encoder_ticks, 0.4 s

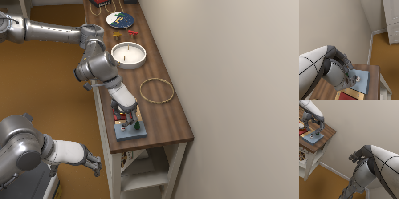R joints 63 77 -35 110 -97 78 -152, 571 -255 204, 0 0 -100, 94 34 0, 104, tips 9 -10 133, 25 112 135, 7 113 135, -11 113 131. L joints 64 40 -52 115 51 -83 51, 650 40 93, 0 0 -100, -89 46 0, 24, tips 15 -31 134, 25 -71 135, 7 -71 135, -11 -44 71. Torso joints 619. Camera 793 -674 995, -5 68 -73, 98 16 8
2763,2919,1652,3298,941,2939,316,104,9,-10,133,25,112,135,7,113,135,-11,113,131,2778,2505,1456,3356,2625,1100,2632,24,15,-31,134,25,-71,135,7,-71,135,-11,-44,71,619

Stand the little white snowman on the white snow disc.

2763,2919,1652,3298,941,2939,316,104,9,-10,133,25,112,135,7,113,135,-11,113,131,2735,2497,1432,3344,2577,1135,2624,24,15,-31,134,25,-71,135,7,-71,135,-11,-44,71,619
